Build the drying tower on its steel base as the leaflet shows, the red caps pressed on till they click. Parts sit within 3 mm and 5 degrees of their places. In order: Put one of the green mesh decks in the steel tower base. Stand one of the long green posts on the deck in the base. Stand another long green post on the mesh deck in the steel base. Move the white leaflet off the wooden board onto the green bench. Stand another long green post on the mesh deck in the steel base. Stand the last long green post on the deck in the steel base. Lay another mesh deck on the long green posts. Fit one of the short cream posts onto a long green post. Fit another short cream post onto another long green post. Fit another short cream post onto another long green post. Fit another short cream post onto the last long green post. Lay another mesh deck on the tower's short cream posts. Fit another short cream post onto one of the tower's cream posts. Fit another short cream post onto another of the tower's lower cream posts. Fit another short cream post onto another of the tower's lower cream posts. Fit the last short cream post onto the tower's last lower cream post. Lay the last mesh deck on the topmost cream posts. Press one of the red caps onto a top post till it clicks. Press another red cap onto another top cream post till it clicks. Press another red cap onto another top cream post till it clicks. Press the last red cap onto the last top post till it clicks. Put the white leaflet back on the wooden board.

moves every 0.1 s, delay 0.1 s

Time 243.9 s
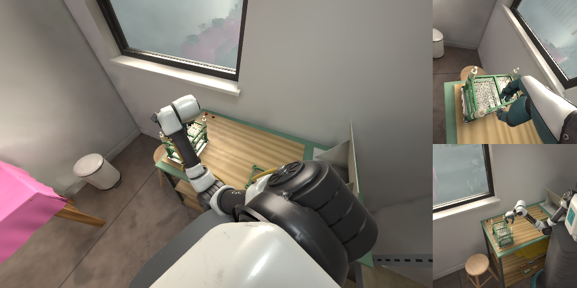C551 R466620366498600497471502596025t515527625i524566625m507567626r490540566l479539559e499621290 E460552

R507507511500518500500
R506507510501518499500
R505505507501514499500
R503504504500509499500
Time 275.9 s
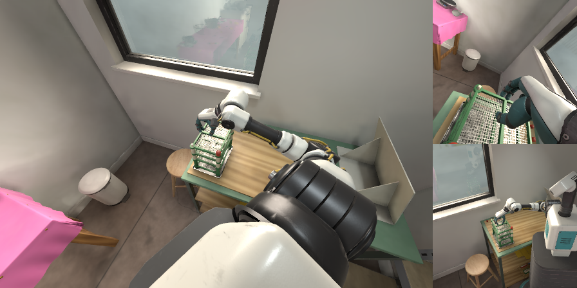C552 R490619364491600500416492554035t515522625i524571625m506572625r490541566l479539559e584597309 E460552

B525512525
B514506514
B507502507
B509501508
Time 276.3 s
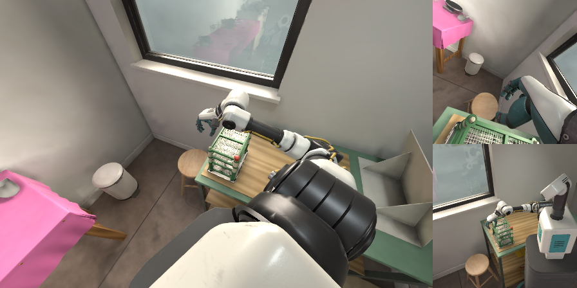C552 R490619364491600500416492554035t515522625i524571625m506572625r490541566l479539559e583595311 E460552

B517503515
B527505524
B536507532
B542508537
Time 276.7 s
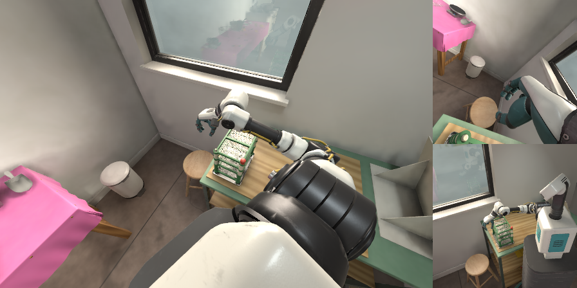C551 R488618365490600501416491553035t515522625i524571625m506572625r490541566l479539559e579597312 E460552

B545509539
B544509539
B541508537
B537507533
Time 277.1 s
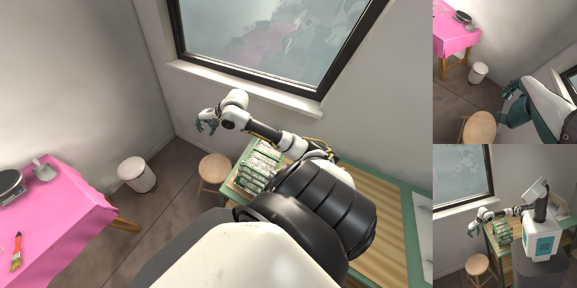C552 R489619364491600500416492554035t515522625i524571625m506572625r490541566l479539559e583597308 E460552

B529506526
B520504518
B510502509
hold
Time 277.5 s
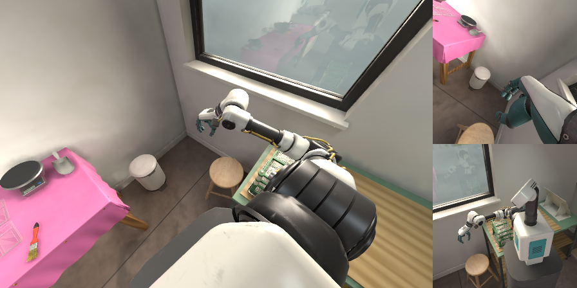C552 R490619364491600500416492554035t515522625i524571625m506572625r490541566l479539559e583596310 E460552

hold
hold
hold
hold
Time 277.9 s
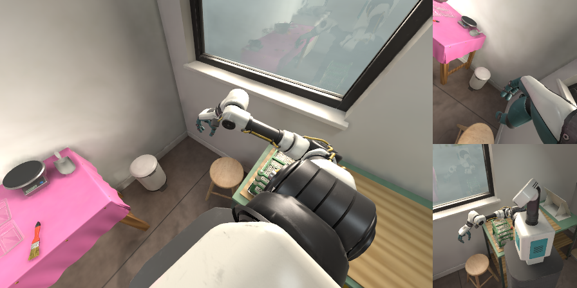C551 R489618365491600501416492554035t515522625i524571625m506572625r490541566l479539559e580596313 E460552

hold
hold
hold
hold
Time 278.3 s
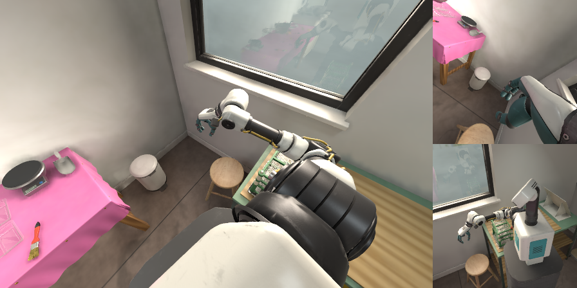C551 R489619365491600500416492554035t515522625i524571625m506572625r490541566l479539559e580596312 E460552

R505504508500504500500
R512511519500508499500
R521518530500513499500
R528523537500516499500
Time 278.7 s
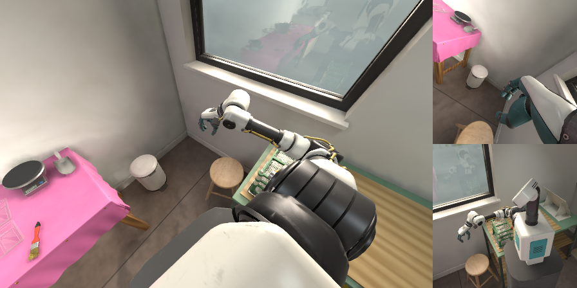C551 R493622370491600501420492559035t515522625i524571625m506572625r490541566l479539559e581595312 E460552

R533526540500517499500
R536527540500516498500
R537527537501515498500
R537527535501515499500
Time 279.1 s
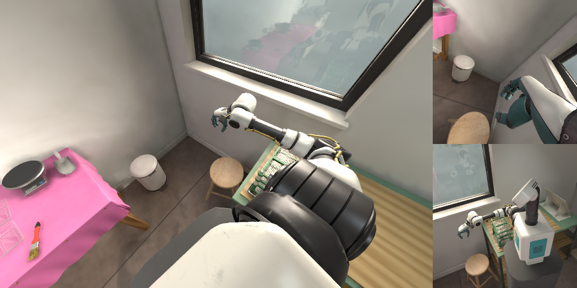C551 R507632386493600502435494576035t515522625i524571625m506572625r490541566l479539559e584592311 E460552

R540527533500515499500
R541526532500515499500
R543525530500515498500
R545525528500515499500
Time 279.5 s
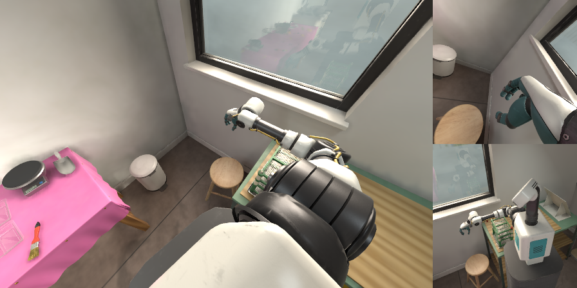C551 R523644399495600503452495588035t515522625i524571625m506572625r490541566l479539559e584593310 E460552

R547525525500514499500
R548524522500514499500
R550522519500515498500
R552521517500515498500
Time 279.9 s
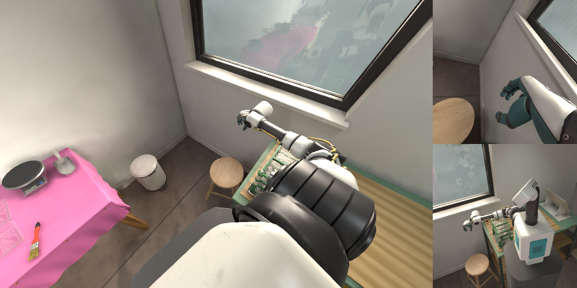C551 R543654409496600503471496596035t515522625i524571625m506572625r490541566l479539559e582595310 E460552

R553520512500515499500
R555519509500515499500
R557517505500515499500
R556515502500515499500
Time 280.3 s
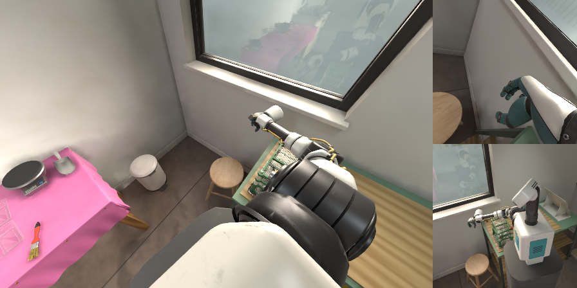C551 R566663414498600502491498600035t515522625i524571625m506572625r490541566l479539559e581596311 E460552

R557512497500515498500
R557510493499515498500
R557508489499515499500
R557507486499516499500
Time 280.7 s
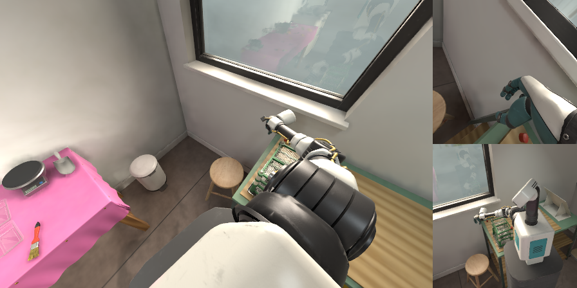C551 R589669413500600501512499599035t515522625i524571625m506572625r490541566l479539559e581595311 E460552

R555505482499517499500
R552504479499517499500
R540503482500513499500
R527504485500508499500
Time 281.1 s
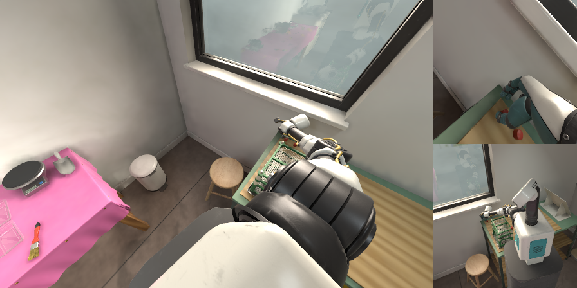C551 R611672407500600500534500594035t515522625i524571625m506572625r490541566l479539559e584593310 E460552

R512502491
hold
hold
hold
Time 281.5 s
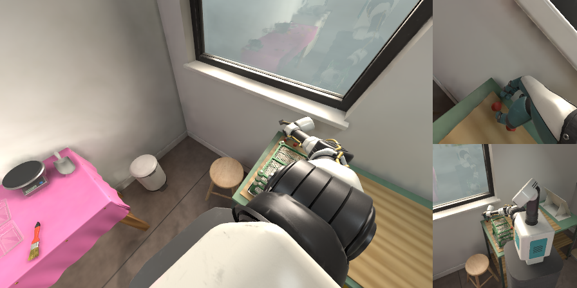C551 R616673404501600500538500592035t515522625i524571625m506572625r490541566l479539559e585593310 E460552

hold
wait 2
R497496496
hold
hold
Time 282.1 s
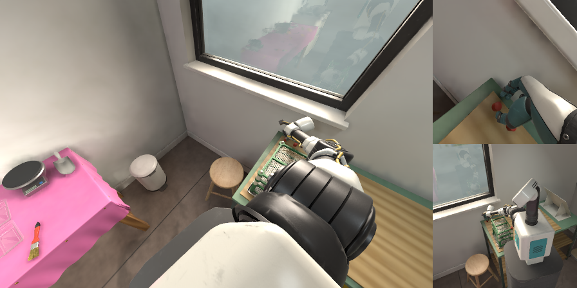C551 R616673404501600500538500592035t515522625i524571625m506572625r490541566l479539559e585592309 E460552

hold
R498506498500501500500t500502500
R498515498t501509498i500496499m500497499r500500499
R496515498t500505500i500495500m500496500r500499500
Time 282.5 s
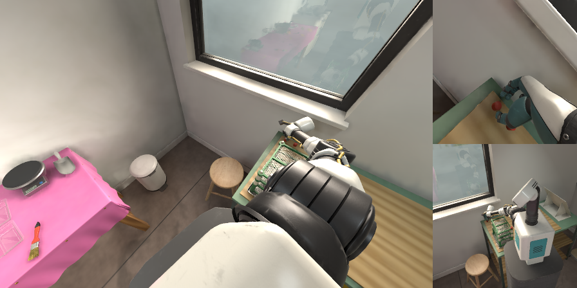C551 R616674404501600500539500592034t515522625i524571625m506572625r490541566l479539559e584593309 E460552

R496508499t500504500m500496500
Rt500501501i500497501m500496501r500500501
R498498497t500503500i500495500m500496500
Rt500504500i500494500m500495500
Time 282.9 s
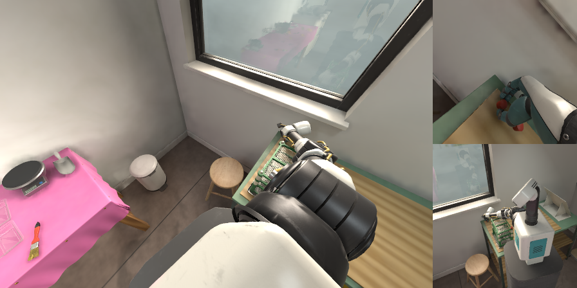C551 R616679404501600500539500592024t515528624i524567626m506567625r490540566l479539559e578597313 E460552

Rt500504500i500494500m500495500
Rt500504500i500494500m500495500
Rt500499500i500500499m500498500
Rt501514496i499493498m500495498r500500498l500500499
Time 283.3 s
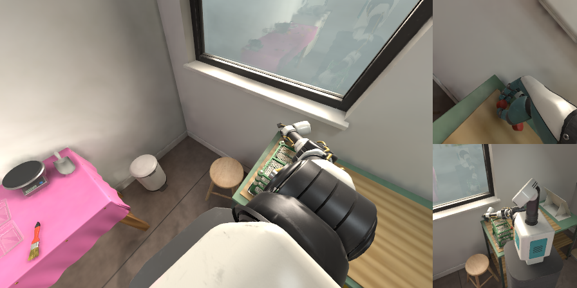C551 R616679404501600500539500592017t515530625i524561626m506562626r490540566l479539559e578597313 E460552

Rt503526490i497488495m499490495r500500497l500500497
Rt504535484i497483493m499486492
Rt503531485m499485492r500500497
Rt502524491i498486495m500488495r500500497l501501498
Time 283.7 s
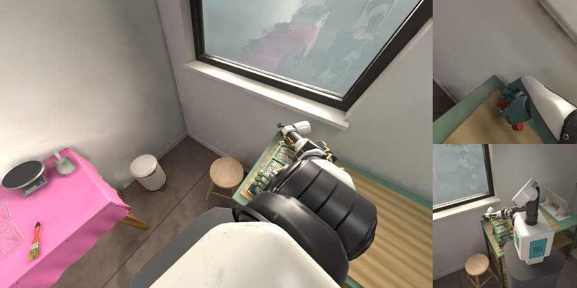C551 R616679404501600500539500592012t516534624i524560625m506561625r490540564l479539557e578597313 E460552

Rt501521493i497487496m500489496l501501498
Rt502521492r500500497l501501498
Rm500489495l500500498
Rr500500497l500500498
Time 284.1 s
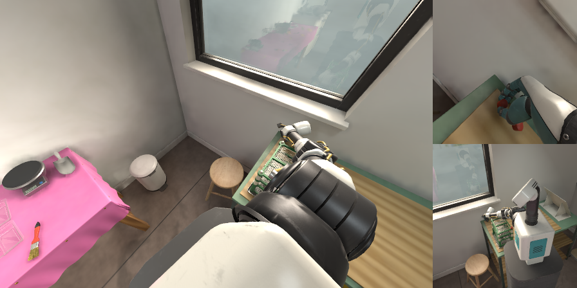C551 R616679404501600500539500592012t515533624i524560626m506561625r490540561l479540555e578597313 E460552

hold
Rr500501498l500501498
R496492498
R493483500
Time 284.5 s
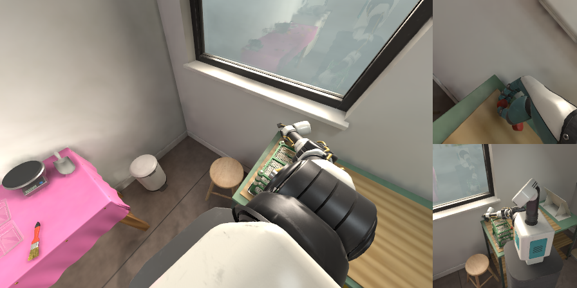C551 R616679404501600500539500592012t515534624i524560626m506561625r490541558l479541552e578597313 E460552

R484477506r499501499l500501499
R470478513499499500500t502523491i497487495m499488494
R458481519t502522492m499489495
R450483523499498500500r500501499
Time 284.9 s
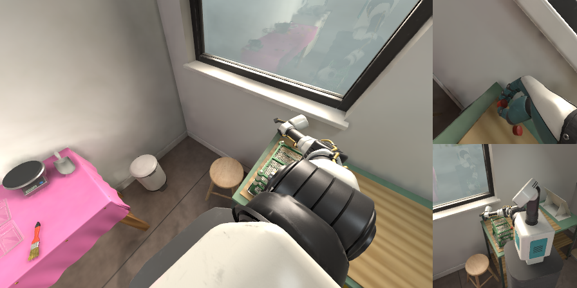C551 R608672408501600499538500592012t515534624i524560626m506561625r490542557l478542551e582594311 E460552

R448484523
R447484521500498499500
R447484517
R447483514500498500500
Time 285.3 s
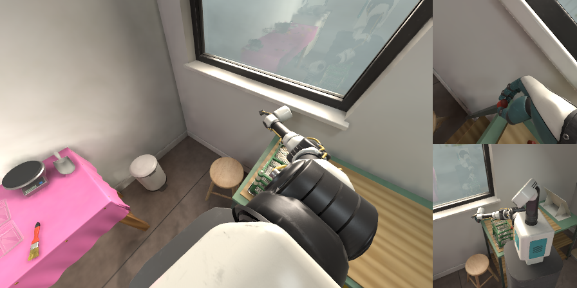C551 R588666417502600499536501593012t515533624i524560626m505561625r490542556l478542551e575598315 E460552

R447480511t502524491m500488495r500501500
R447477507500498499500t502522492m500489495
R448474501499498499500
R450471495t502525490i498486494m500488494
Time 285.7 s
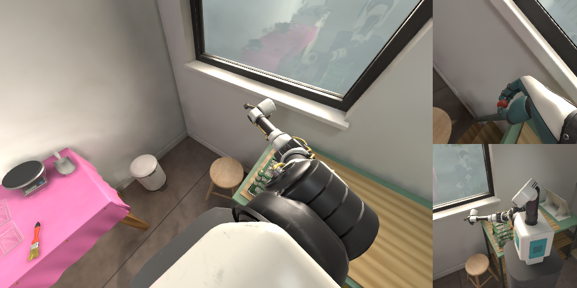C551 R567659422503600499534501594012t515533624i524560626m506561625r490543556l478542551e566601318 E460552

R454466490500498500500t503528488i497484494m500486493
R458463484500498500500t503531486i497483493m500485492
R464461478499498499500
R469459473499498499500
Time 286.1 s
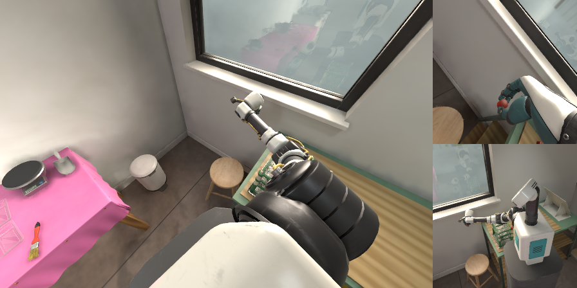C551 R549646418503600498532500595012t515534624i525559625m507561625r490543556l478542551e564603317 E460552

R473459470499498500500
R478458469499498500500
R483463472498498500500
R488470477498498499500
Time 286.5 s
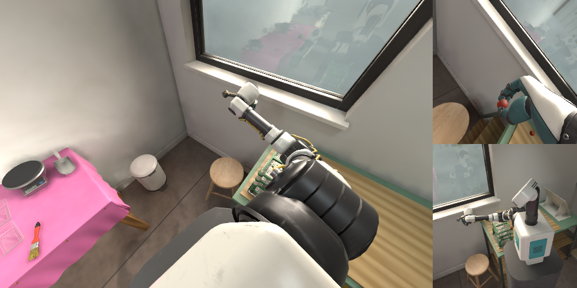C551 R539629406504600498530500595011t514534624i525559625m507562625r490543556l478542551e570601316 E460552

R493481484t505530486m498484492
R496491492499499500500
Rt505527488i496485494m499485493r500500499
Rt504521492i496488495m500488494
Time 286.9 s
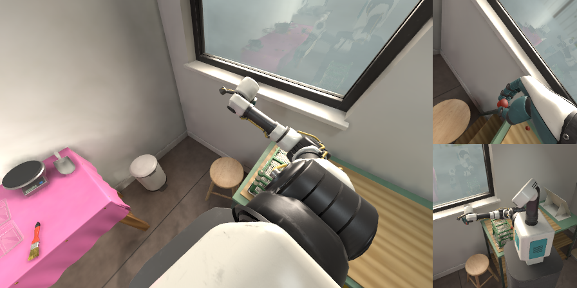C551 R537623401505600497528501596011t514534624i525559625m506561625r490543556l478542551e575597316 E460552

hold
hold
Rm499488495
R500498500
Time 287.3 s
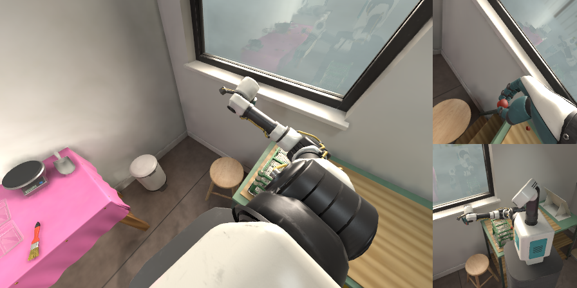C551 R537623401505600497528502596012t515533624i524560625m506561625r490543556l478542551e575597316 E460552

R501499501
hold
R500499500
hold
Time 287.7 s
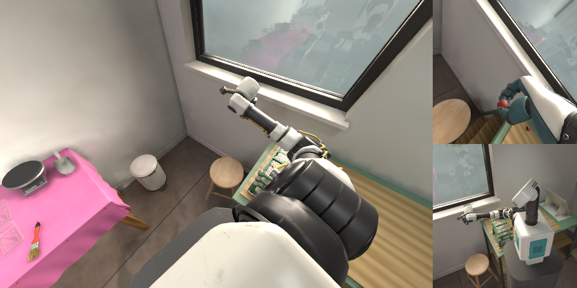C551 R537624402505600497528502596012t516533624i524560625m505561625r490543556l478542551e575596316 E460552

hold
B498499499
B492497496
B484495491
B475492487
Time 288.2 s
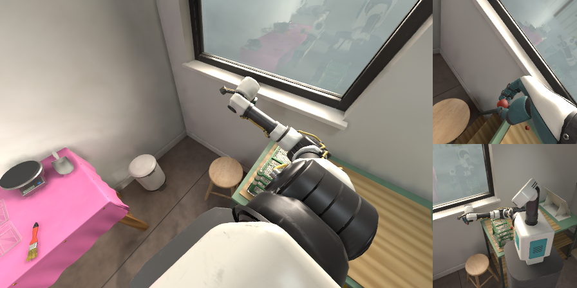C552 R538624402505600497528502596012t516533624i524560625m505561625r490543556l478542551e575596316 E460552

B466490483
B459488479
Rt501522492m500489495 B454486476
B451485475
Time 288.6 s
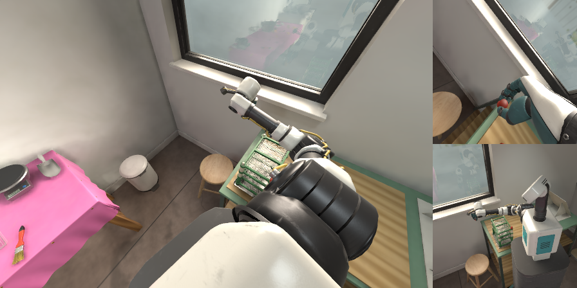C552 R538624401505600497528502596012t516533624i524560625m505561625r490543556l478542551e574595318 E460552

B449485474
B449485473
B450485473
B453486475
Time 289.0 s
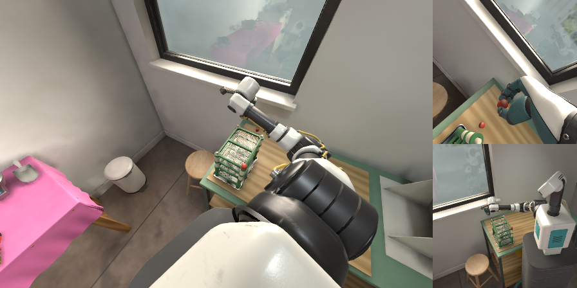C551 R537624402504600497528502596012t515533624i524559625m505561625r490543556l478542551e571596318 E460552

B458487478
B464489482
B471491485
B480494489
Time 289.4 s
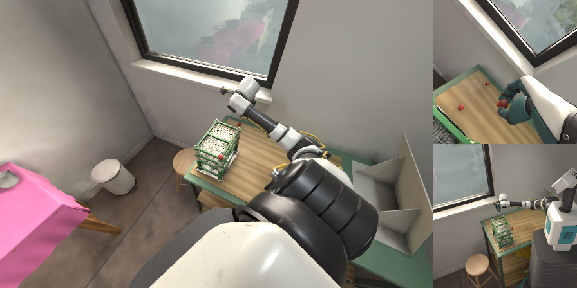C551 R536623402504600497528502596012t515533624i524559625m505561625r490543556l478542551e572596318 E460552

B489496494
R496500502
hold
hold
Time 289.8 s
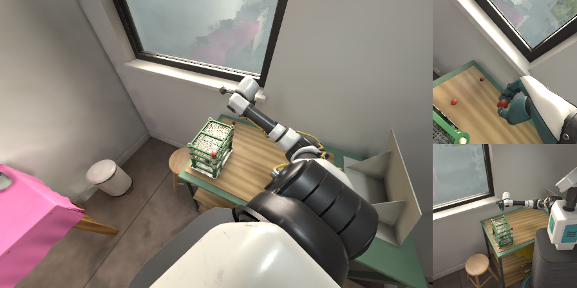C551 R536624402504600497528502596012t515533624i524559625m505561625r490543556l478542551e573597317 E460552

hold
hold
R495495491
R488491483501499501500
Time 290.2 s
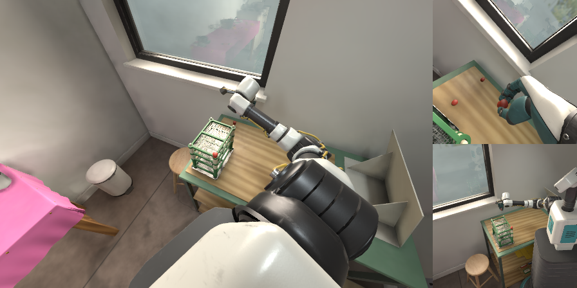C551 R537624402505600497528502596012t515533624i524559625m505561625r490543556l478542551e575596316 E460552

R480488474502498502500
R476486469502498502500
R475490466501498502500t502523491i498487495
R476496467500498502500t502527489i497485494m500487493
